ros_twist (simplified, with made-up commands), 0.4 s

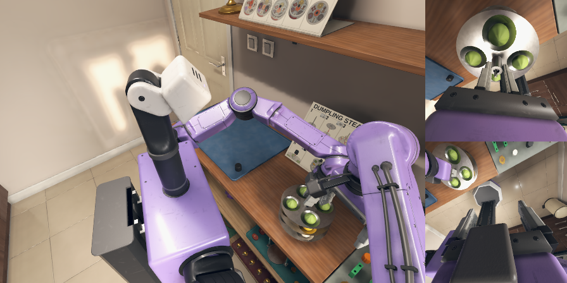R 369 -209 398, 0 0 -100, 0 -100 0, 94. L 460 -31 177, -20 13 -97, -54 -84 0, 23. Base. Camera 70 -373 863, 17 73 -66, 94 -31 -10

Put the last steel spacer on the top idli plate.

right_twist: {linear: {x: 0.000, y: 0.000, z: 0.000}, angular: {x: 0.00, y: 0.00, z: 0.00}}
right_gripper: {position: 0.094}
left_twist: {linear: {x: 0.001, y: -0.002, z: 0.000}, angular: {x: 0.00, y: 0.00, z: 0.00}}
left_gripper: {position: 0.034}
cmd_vel: {linear: {x: 0.000, y: 0.000}, angular: {z: 0.000}}
